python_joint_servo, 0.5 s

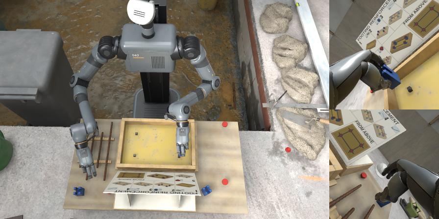R joints 17 46 -16 104 36 -46 5, 672 -288 310, 39 -1 -92, 85 39 36, 58, tips 17 9 124, 27 84 125, 6 84 124, -13 40 66. L joints 5 32 -30 126 -13 -70 43, 556 183 314, 38 13 -92, -92 3 -38, 36, tips 16 -20 124, 26 -72 125, 6 -72 124, -14 -42 56. Torso joints 583. Base. Camera 966 121 1609, -45 -2 -89, -3 100 -1
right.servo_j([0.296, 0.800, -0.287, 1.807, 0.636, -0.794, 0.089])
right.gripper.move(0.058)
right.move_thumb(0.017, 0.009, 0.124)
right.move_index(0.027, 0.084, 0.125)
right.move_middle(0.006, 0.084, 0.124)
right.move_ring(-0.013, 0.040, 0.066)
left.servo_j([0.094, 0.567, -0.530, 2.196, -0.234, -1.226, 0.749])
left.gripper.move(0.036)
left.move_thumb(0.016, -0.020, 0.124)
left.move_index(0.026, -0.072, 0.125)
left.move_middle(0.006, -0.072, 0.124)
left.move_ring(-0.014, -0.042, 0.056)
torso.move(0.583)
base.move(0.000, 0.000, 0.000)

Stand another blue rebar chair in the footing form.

right.servo_j([0.529, 0.683, -0.295, 1.372, 0.483, -0.722, 0.168])
right.move_index(0.027, 0.083, 0.125)
left.servo_j([0.087, 0.557, -0.573, 2.162, -0.285, -1.198, 0.791])
left.gripper.move(0.021)
left.move_thumb(0.019, -0.040, 0.119)
left.move_index(0.025, -0.063, 0.123)
left.move_middle(0.006, -0.064, 0.122)
left.move_ring(-0.013, -0.042, 0.056)
